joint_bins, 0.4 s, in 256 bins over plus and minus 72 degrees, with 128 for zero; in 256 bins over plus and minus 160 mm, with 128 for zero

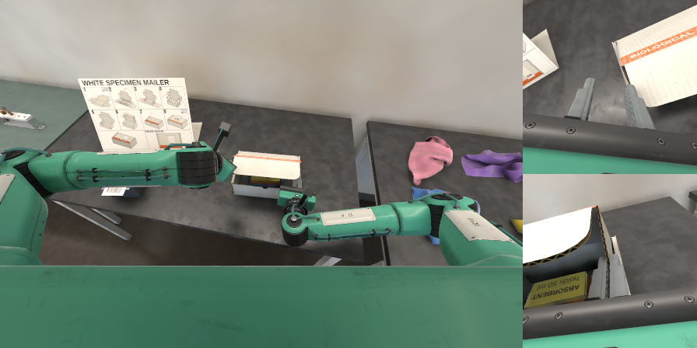R joints 46 34 -100 119 -35 -100 105, 514 -123 919, 96 -16 -21, -17 -98 -5, 2. L joints 66 41 -85 135 25 -92 49, 512 119 1024, 69 -5 -72, -48 -78 -40, 38. Torso joints 718. Base. Head 0 55. Camera 126 0 1498, 57 0 -82, 0 -100 0

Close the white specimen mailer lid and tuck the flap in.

128 128 128 128 128 128 128 0 146 111 134 104 186 123 78 147 128 128 128 128 128 128
